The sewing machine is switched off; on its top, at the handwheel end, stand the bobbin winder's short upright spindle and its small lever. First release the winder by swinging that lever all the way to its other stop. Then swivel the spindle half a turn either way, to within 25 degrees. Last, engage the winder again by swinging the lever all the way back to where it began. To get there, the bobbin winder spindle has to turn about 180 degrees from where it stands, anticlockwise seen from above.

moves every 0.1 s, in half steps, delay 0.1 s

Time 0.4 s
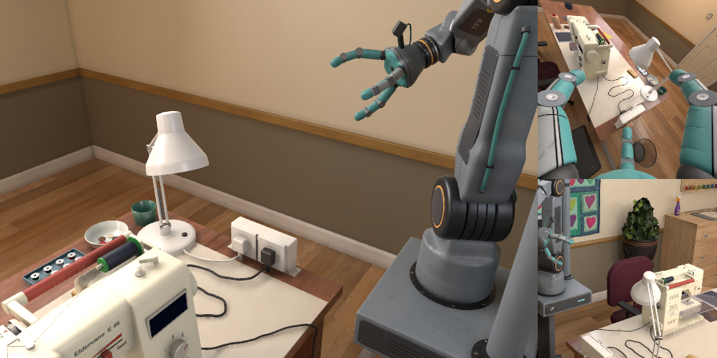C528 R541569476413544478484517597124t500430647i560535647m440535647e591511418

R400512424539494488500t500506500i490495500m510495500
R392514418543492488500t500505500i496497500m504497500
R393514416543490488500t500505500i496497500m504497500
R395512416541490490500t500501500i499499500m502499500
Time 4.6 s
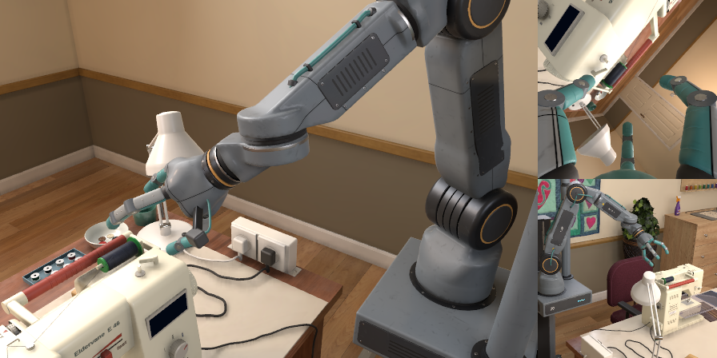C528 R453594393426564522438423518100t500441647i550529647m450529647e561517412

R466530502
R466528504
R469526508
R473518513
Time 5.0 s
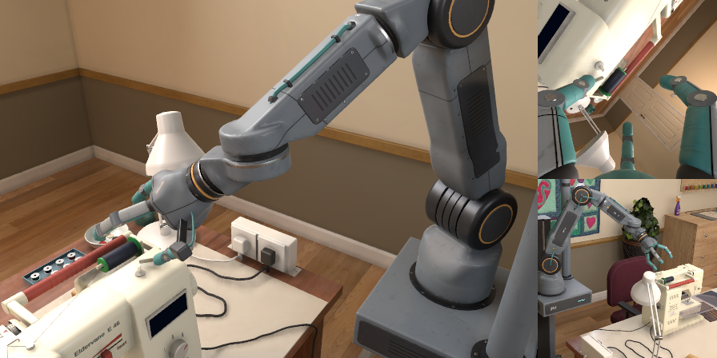C528 R448599394426564522438423518100t500441647i550529647m450529647e556519410

R477512515
R479506517
R481502519
R481500519
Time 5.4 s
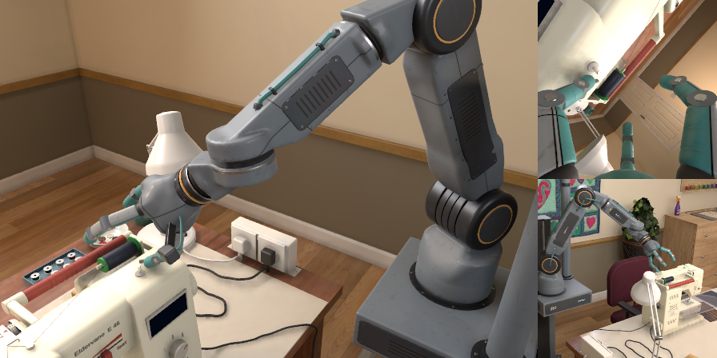C528 R444601396426564522438423518100t500441647i550529647m450529647e552520410

R483498523
R487498521t500501500
R491498518
R497498512
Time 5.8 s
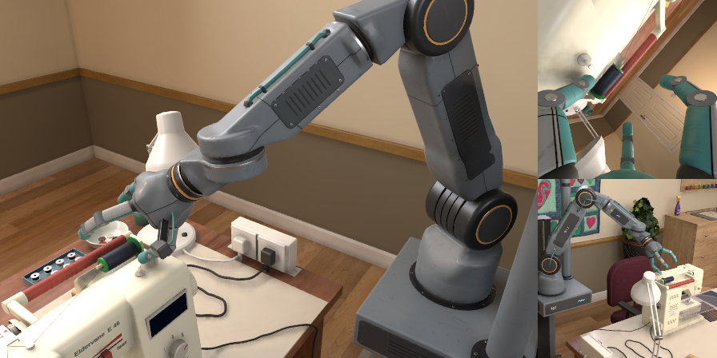C528 R441601399426564521438423518100t500442647i550529647m450529647e550521411

hold
R502498506t500499500
hold
Rt500498500
hold
R502496504498500498500t500511500i490494500m509494500
R502488502494502498500
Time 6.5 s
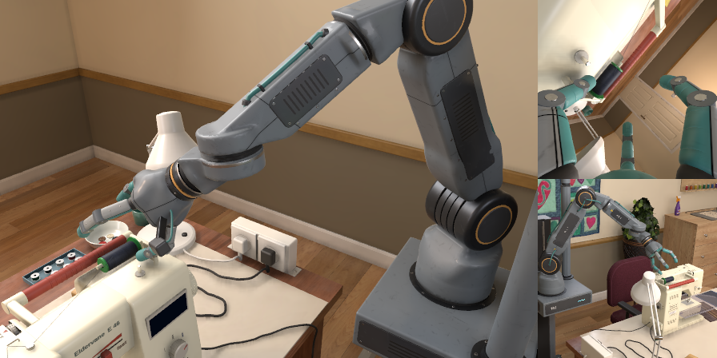C528 R440601399426564521439423519100t500443647i550529647m450529647e550521411

R502484500486506495500t500510500i490494500m510494500
R504482494476510491500t500507500i490494500m510494500
R506486494469514488500t500511500i490494500m510494500
R506490494465518486500t500511500i489494500m511494500
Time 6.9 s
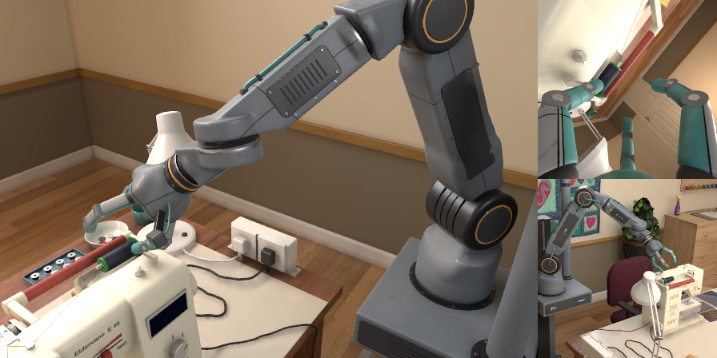C528 R440599399429568519437427526075t500454647i539523647m461523647e551521412

R506492494465520486500t500512500i489494500m511494500
R506496494465522484500t500513500i489493500m511494500
R508498494467522484500t500513500i489493500m511493500
R508500492467522482500t500513500i489493500m511493500
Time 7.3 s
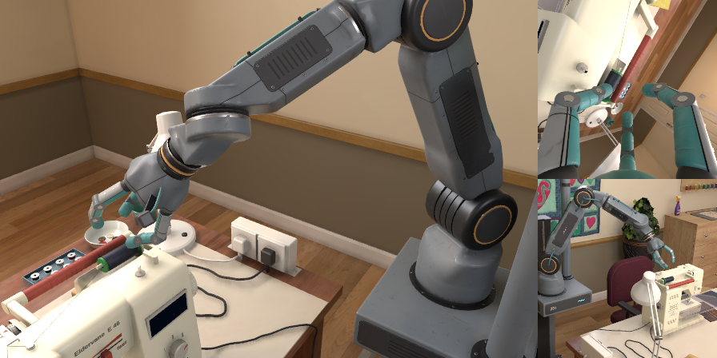C528 R442599398436576512436439547045t500469647i526515647m473515647e551520414

R508500494469524482500t500505498i493496497m507496497
R506500494471524480500t500516493i479488489m520489489
R506502494473526478500t500505498i493496497m507496497
R508502494473526478500t500514494i484491491m517491491
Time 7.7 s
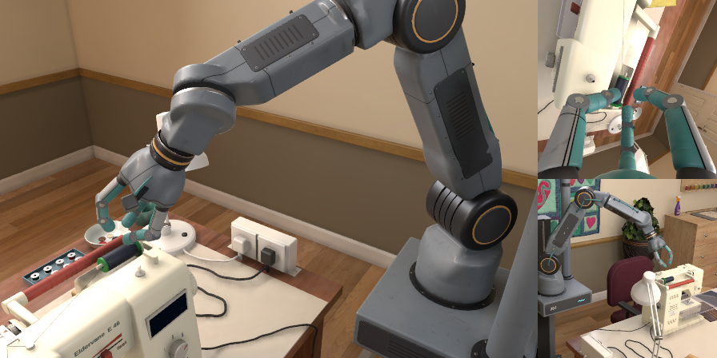C528 R443599396447585505439458567007t500486643i509505642m490506642e548522415

R508504494475528479500t500495504i508505506m493504506
R508504494477530477500t500504499i495497498m505497498
R508504492479530477500t500492504i508505505m492505505
R508506492481530477500t500495502i506504503
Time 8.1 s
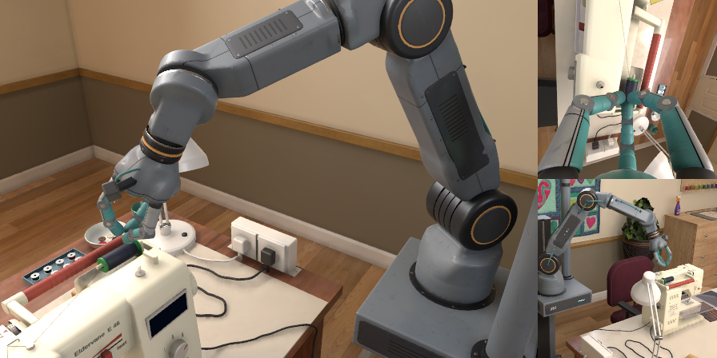C528 R444600395457591501446474580005t500488644i509505644m491505644e545523415

R508506494483532477500
R508506494485532475500
R508506494487534475500
R508508494489534475500
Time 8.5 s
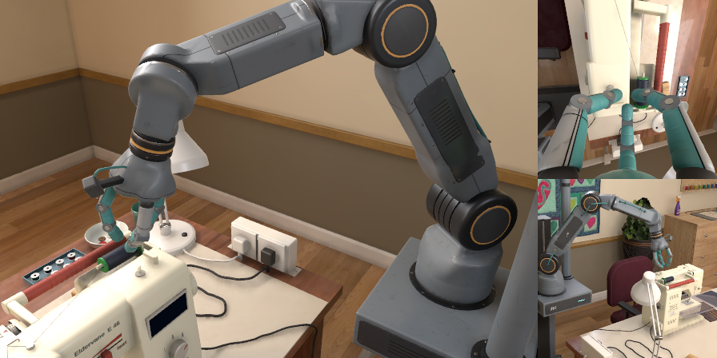C528 R446602393470595498459489591017t500483646i514508646m486508646e540526414

R508510494493534476500
R508510494495534474500
R506512494497534474500
R508512492499536476500
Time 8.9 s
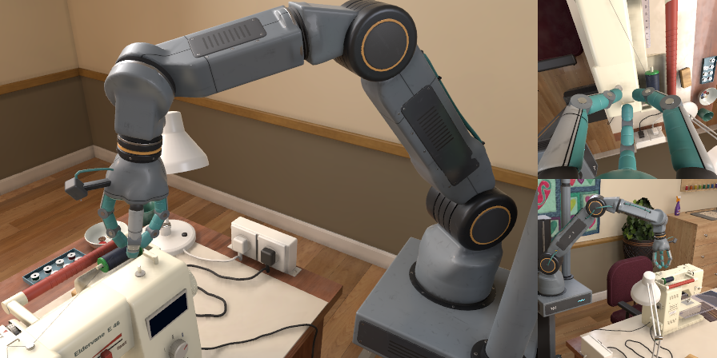C528 R447603392484599498478498597018t500483646i514508647m486508646e533531413

R506514494501532478500
R506516494501526482500
R504512498501518488500
R504508500
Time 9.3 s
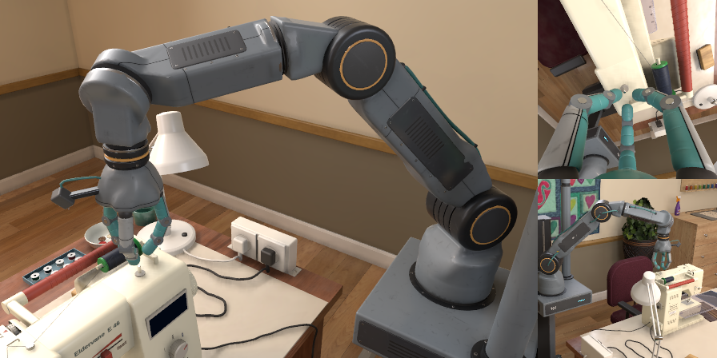C528 R449606391497600500496500600018t500483646i514508647m486508646e527537411

hold
hold
R502498500
hold
hold
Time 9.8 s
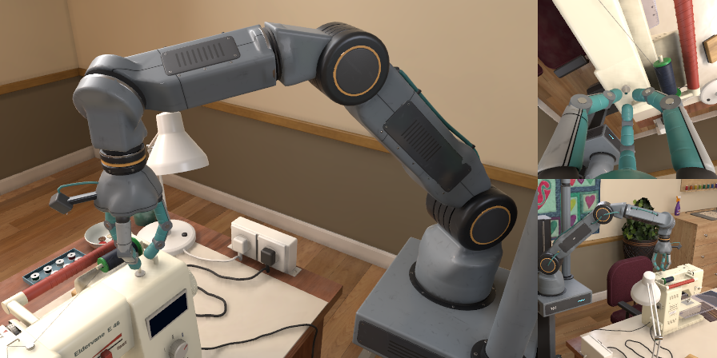C528 R449607390500600500501500600018t500483646i514508647m486508646e525538411

hold
R502506500
R502516498
R502522498
R502522498t500504500i496498500m504498500
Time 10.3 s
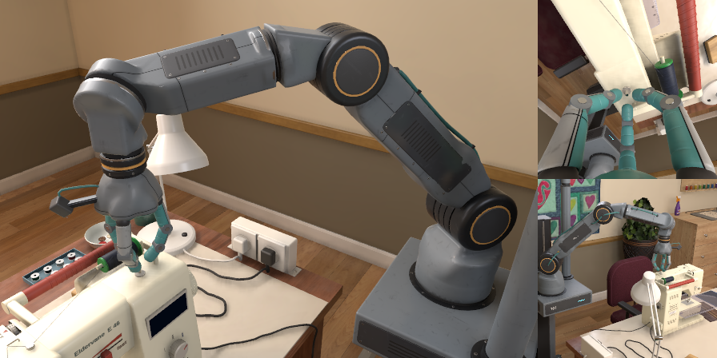C528 R449609390500600500501500600018t500483646i514508647m486508646e525538410

R502518500
R502512500t500504500i496497500m504498500
Rt500504500i496497500m504498500
Rt500504500i496497500m504498500
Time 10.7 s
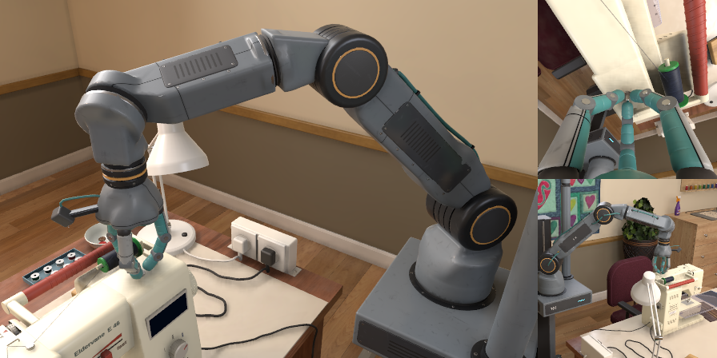C528 R449612390500600500501500600009t500487646i511506647m489506647e525539410

Rt500504500i495498500m504497500
Rt500504500i495497500m504497500
Rt500504500i499500499m500500499
Rt500502499i495497497m504498498
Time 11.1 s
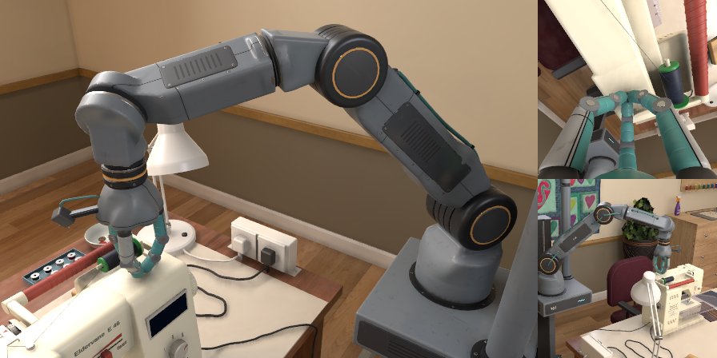C528 R449612390500600500501500600003t500491647i508504648m492504648e525539410

Rt500504497i492496495m507497496
Rt500503497m507496496
R502498502500492500500i493496496
R502498502500470500500
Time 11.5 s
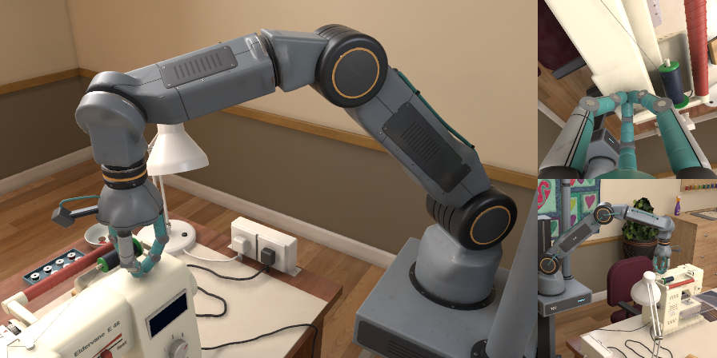C528 R449612390500600500500500600002t500491646i508504647m492504647e525539410

R502498502500440500500
R502498500500408500500t500503499i494497497m505498498
R502498500500386500500m504499498
R502498500500376500500m505498498
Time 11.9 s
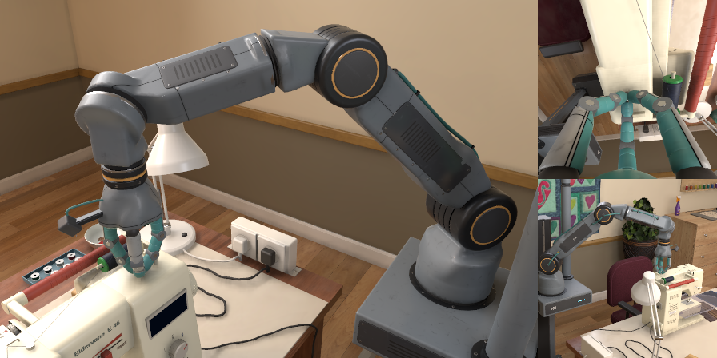C528 R449612390500600500464500593002t500491646i508504647m492504647e525539410

R502498502500372500500m506498497
R502498502500370500500i493497496
R502498502500368500500t500504498
R502498502500368500500
